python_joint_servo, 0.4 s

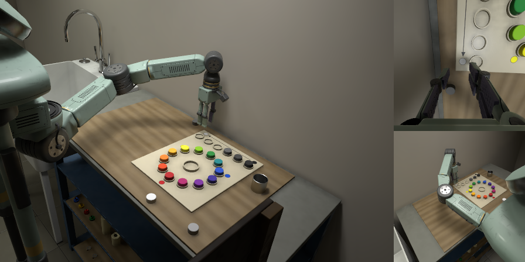R joints -23 104 81 68 80 104 41, 821 -128 76, 0 0 -100, -100 -4 0, 42. Torso joints 579. Base. Camera -28 -850 678, 64 58 -51, 71 -70 9
arm.servo_j([-0.405, 1.818, 1.410, 1.186, 1.392, 1.810, 0.711])
arm.gripper.move(0.042)
torso.move(0.579)
base.move(0.000, 0.000, 0.000)

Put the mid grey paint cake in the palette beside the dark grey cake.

arm.servo_j([-0.514, 1.797, 1.418, 1.149, 1.419, 1.799, 0.893])
